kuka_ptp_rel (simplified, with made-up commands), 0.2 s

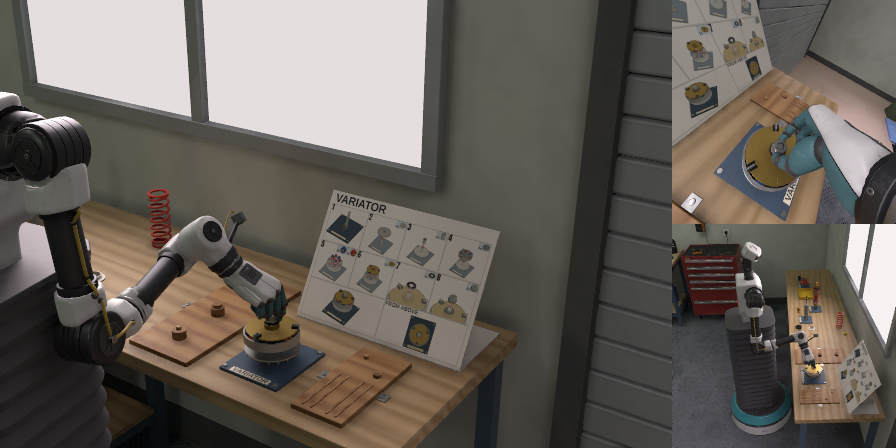R joints -7 8 110 -30 -88 94, 371 -371 117, 30 0 -95, 1 -100 0, 10, tips 16 30 124, 16 64 126, 6 45 63, -10 42 56, -22 42 51. Torso joints 439. Base. Camera -1043 -1230 1028, 82 41 -40, 45 -89 0

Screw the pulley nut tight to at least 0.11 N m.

PTP_REL {A1 -3.21, A2 4.36, A3 3.18, A4 7.08, A5 4.87, A6 -7.92}
GRIP(16.7)
SET_thumb({thumb_x -0.1, thumb_y -5.4, thumb_z 0.4})
SET_index({index_x -0.2, index_y 5.4, index_z 0.4})
SET_middle({middle_x 0.0, middle_y -1.0, middle_z 2.0})
SET_ring({ring_x 0.2, ring_y -1.2, ring_z 2.2})
SET_little({little_x -0.4, little_y -1.0, little_z 1.1})
